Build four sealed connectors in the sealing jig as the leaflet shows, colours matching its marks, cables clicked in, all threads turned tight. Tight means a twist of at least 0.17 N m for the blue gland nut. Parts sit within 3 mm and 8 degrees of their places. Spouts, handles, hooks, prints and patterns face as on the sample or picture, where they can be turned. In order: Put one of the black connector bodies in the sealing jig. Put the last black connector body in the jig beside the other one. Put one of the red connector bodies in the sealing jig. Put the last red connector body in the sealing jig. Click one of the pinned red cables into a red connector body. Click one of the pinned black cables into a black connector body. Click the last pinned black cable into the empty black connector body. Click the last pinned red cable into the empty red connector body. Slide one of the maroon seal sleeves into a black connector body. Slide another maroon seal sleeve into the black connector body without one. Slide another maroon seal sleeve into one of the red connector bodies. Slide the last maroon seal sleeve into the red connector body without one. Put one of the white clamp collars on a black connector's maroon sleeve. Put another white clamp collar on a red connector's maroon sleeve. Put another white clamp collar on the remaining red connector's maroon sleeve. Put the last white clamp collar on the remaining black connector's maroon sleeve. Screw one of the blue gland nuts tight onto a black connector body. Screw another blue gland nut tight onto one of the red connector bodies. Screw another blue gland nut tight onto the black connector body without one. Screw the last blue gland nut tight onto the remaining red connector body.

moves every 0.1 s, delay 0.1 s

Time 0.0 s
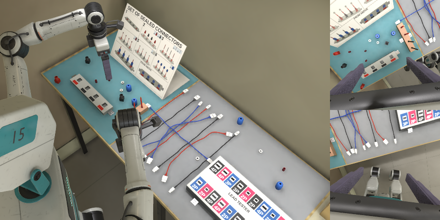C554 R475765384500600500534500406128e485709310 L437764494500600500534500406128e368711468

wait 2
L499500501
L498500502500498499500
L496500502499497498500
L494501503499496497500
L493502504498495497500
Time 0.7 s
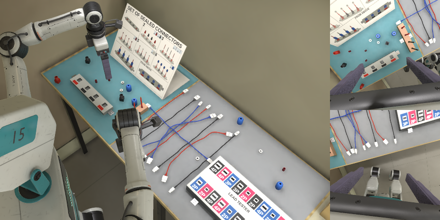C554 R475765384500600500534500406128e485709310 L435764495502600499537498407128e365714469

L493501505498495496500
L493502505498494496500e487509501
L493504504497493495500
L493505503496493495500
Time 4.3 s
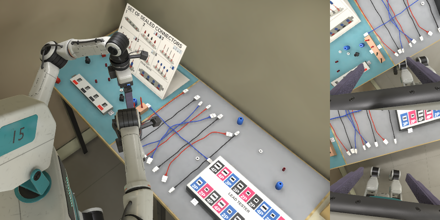C554 R475765384500600500534500406128e485709310 L461765455500600499534499406128e397730477

L500499500501500500500
hold
hold
B499500502
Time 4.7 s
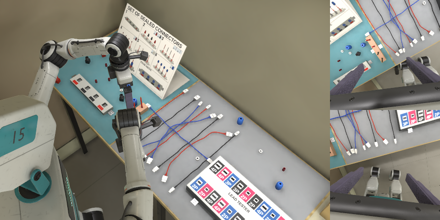C554 R475765384500600500534500406128e485709310 L461764456500600500534500406128e397730477

B497500510
B493500524
B488500539
L498500501 B484499551
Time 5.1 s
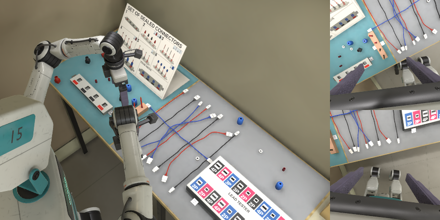C554 R470765388500600500540500408128e484709315 L450764459500600500541500409128e385730476

R498500501 B481499560
B479499567
L499500500 B478499571
B478498571
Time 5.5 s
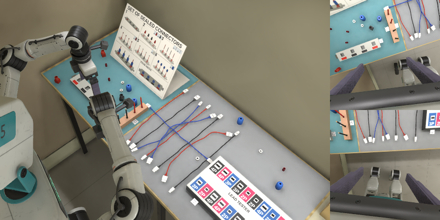C554 R450765399500600500558500418128e479709331 L417764465500600500558500419128e350730468

B479498567
B482499560
B485499550
L501500500 B488499538
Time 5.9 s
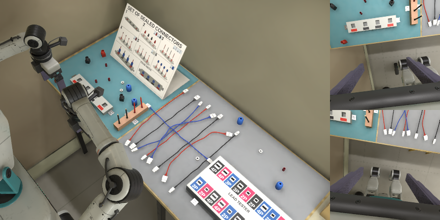C554 R431765406500600500572500430128e473709344 L387764464500600500572500431128e320730455

B492500524
R502500500 B498500510
R502500500 L502501501 B507500501
B519500499
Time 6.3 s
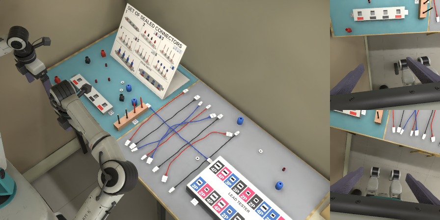C554 R427765407500600500575500434128e472709347 L380764463500600500575500434128e314730451

B532500500
B543500500
B552500500
B558500501
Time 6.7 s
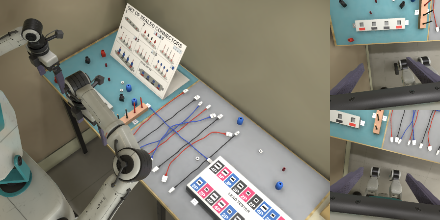C554 R439765420500600500575500434128e484709360 L392764477500600500575500434128e326730465

B561500501
B562500500
B559500500
B554500501
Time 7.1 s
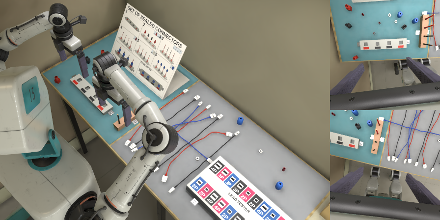C554 R458765441500600500575500434128e501709381 L410764497500600500575500434128e344730485

B546500501
B536500500
B524500500
B511500500
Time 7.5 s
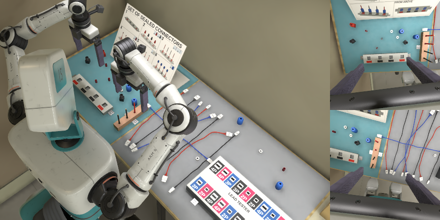C554 R469765454500600500575500434128e512709394 L421765510500600500575500434128e355730498

hold
hold
hold
hold
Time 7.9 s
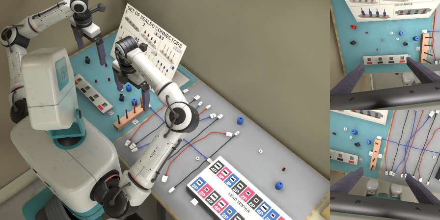C554 R468765454500600500575500434128e513709394 L421764510500600500575500434128e355730498

hold
hold
R512500489 L511508493500495500460e504494499
R524500478 L523518486500489500460e509492500
R534499469 L529528482500486500460
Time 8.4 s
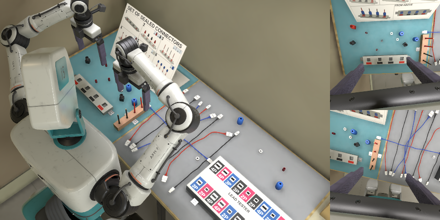C554 R472765451500600500575500434128e518709389 L424767508500600500579500438128e357728498

R538499465 L529537482500484500460
R540499464 L528543483500483500460
R541499464e524507457 L527544483500482499460
R541500463 L526545484500482499478
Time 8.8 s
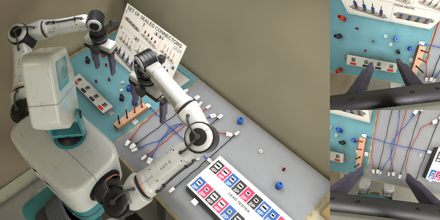C554 R491765434499600501575501434128e531712371 L439786500499600501593501463039e365731501

R540499463 L524544485500484499500
R540499463 L520538488499486500500
R540499464e511513457 L514529491499487499500
R540499464e508513458 L507516496500492499500
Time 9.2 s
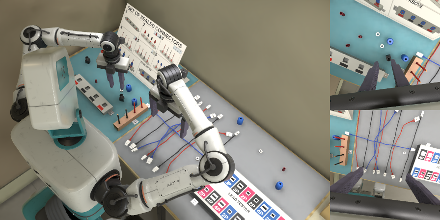C554 R507764420499600501575501434128e538719351 L447801495499600500598501483036e373736503

R540499463e505514459
R540500463e500510459 L501499500
R539500464e498510462
R534499469e498512470
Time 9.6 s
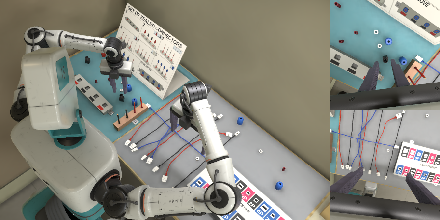C554 R525764404499600500575501434128e539725333 L448804494500600500599500487036e374736503

R528499475
R516499486
hold
R500500500
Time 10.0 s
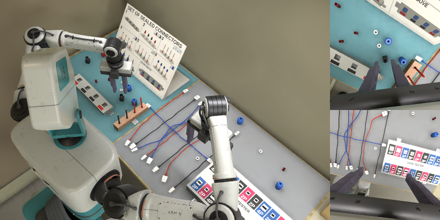C554 R535764395499600501575501434128e539728327 L448804494500600500599500487036e374736503

hold
L500502500
L500512500
L500523500
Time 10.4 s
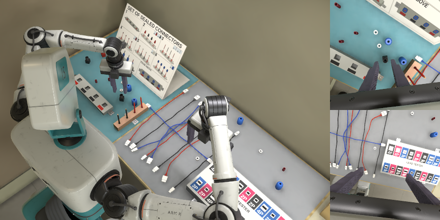C554 R535764395500600500575500434128e539728327 L448805494500600500599500487036e374737503

L500527500
L500525500
L500515499
hold
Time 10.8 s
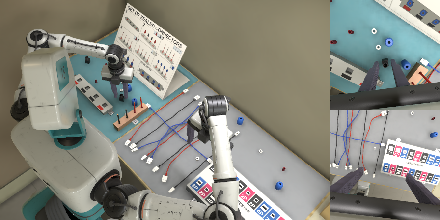C554 R535764395500600500575500434128e539728327 L448816494500600500599500487036e374742504

hold
hold
L500500501500500500478
hold
L500500500
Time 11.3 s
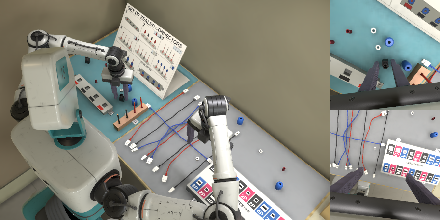C554 R535764395500600500575500434128e539728327 L448816494500600500599500487033e374742504

hold
hold
hold
L497495500500505500495
L491486501500513500500
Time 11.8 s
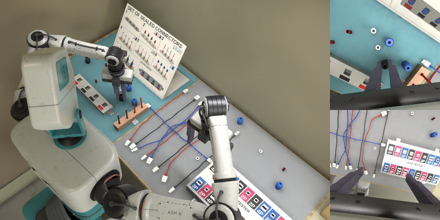C554 R535764395500600500575500434128e539728327 L448816494500600500599500486018e374741504

L480482501500519500500
L465484502500523501500
L456488503500525501500
L453491504500525500500e452503489
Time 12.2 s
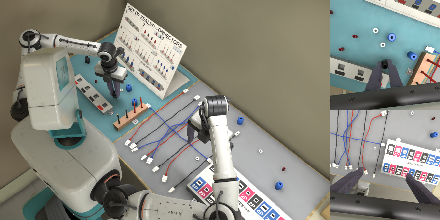C554 R535764395499600500575500434128e539728327 L437809495500600500590500457018e359741502

L457494503500523501500
L466497502500521501500
L478498501500516501500
L491499501
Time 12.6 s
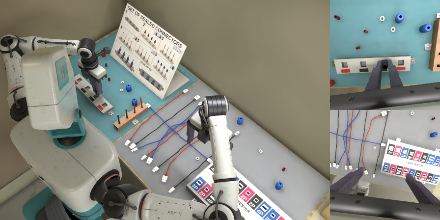C554 R535764395500600500575500434128e539728327 L419806495501600500569500428018e344744496

hold
hold
hold
L499508499
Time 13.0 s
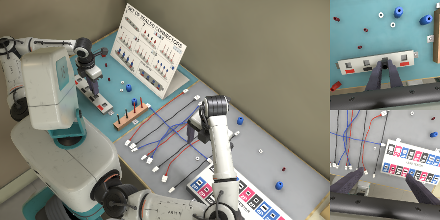C554 R535764395500600500575500434128e539728327 L419806496500600500569500427018e344744496

L499516499
L499515500
L500510500
L500509500
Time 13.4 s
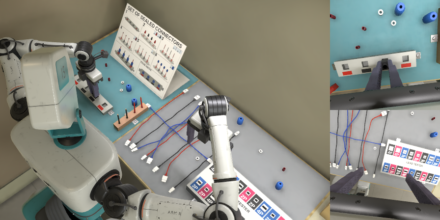C554 R535764395500600500575500434128e539728327 L418812495500600500569500427018e343745496

L500511500
hold
L500502500
hold
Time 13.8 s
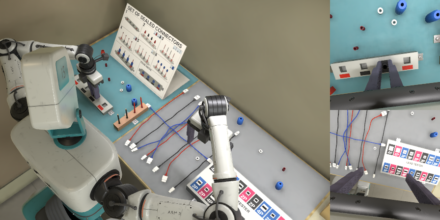C554 R535764395500600500575500434128e539728327 L419814495500600500569500427018e344746496

hold
L500500500
hold
hold
hold
L500500500500500500518
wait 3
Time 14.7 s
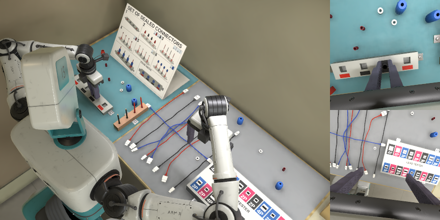C554 R535764395500600500575500434128e539728327 L419814495500600500569500427031e344746496

hold
hold
L500496500500499500500
L500484500500495500500
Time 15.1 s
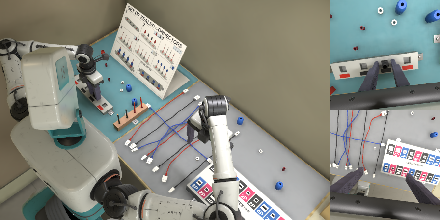C554 R535764395500600500575500434128e539728327 L419814495500600500569500428036e344746496

L498477505500492500500
L494480518500490500500
L490486532500488500500
L488491542500487500500
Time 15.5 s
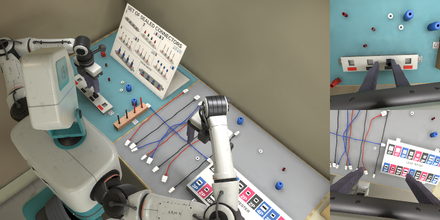C554 R535764395500600500575500434128e539728327 L416805503500600500579500439036e342745495

L486495547500487500500
L485497549500487500500
L485497550501486500500
L485498550501486501500e505496502
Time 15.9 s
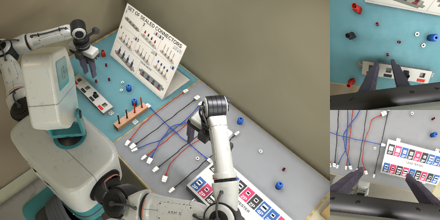C554 R535764395500600500575500434128e539728327 L409803524500600500590499457036e341746495

L485499550501487501500
L486498550501488500500
L487499546501489500500
L490500537501490500500
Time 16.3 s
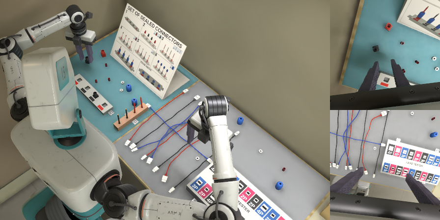C554 R535764395500600500575500434128e539728327 L403803545500600499597500474036e346744497

L493501526501492500500
L497500513
L499500504501499501500
hold
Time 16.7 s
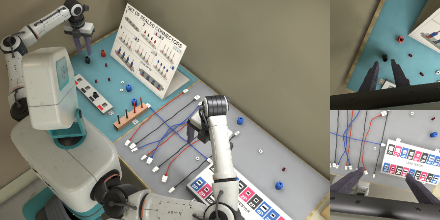C554 R535764395500600500575500434128e539728327 L401803552500600499598500482036e349744499

L500500500501500500500
hold
hold
L501513500500501500500
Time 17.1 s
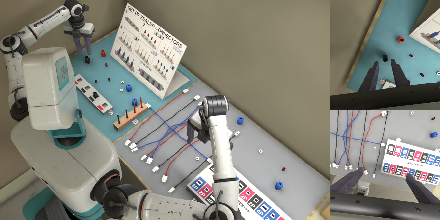C554 R535764395500600500575500434128e539728327 L401803552500600500598500481036e348744498

L502526501500502500500
L501531501
L500527501
L500516500e501501501
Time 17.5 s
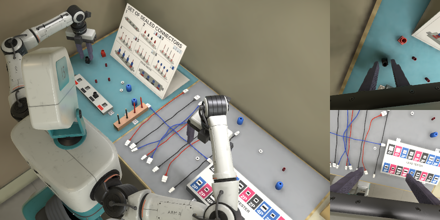C554 R535764395500600500575500434128e539728327 L401816552500600500598500480036e348748499

hold
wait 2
L500500500500500500478
hold
hold
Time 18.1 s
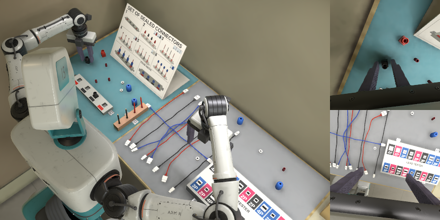C554 R535764395500600500575500434128e539728327 L401816552500600500598500480036e348747499

hold
hold
hold
L500499499500501500500
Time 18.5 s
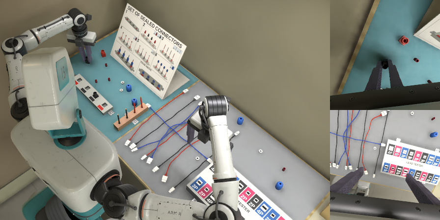C554 R535764395500600500575500434128e539728327 L401816552500600500598500480018e348747499

L501491492500507500495
L502484482500513500500
L503484467500515500500
L506487455500516500500
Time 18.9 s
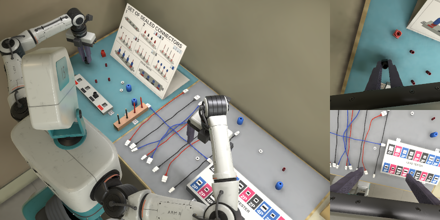C554 R535764395500600500575500434128e539728327 L402811544500600501593500464018e344746496

L506491449499516500500
L506493448499516500500
L507495448499516500500
L507496449498516500500
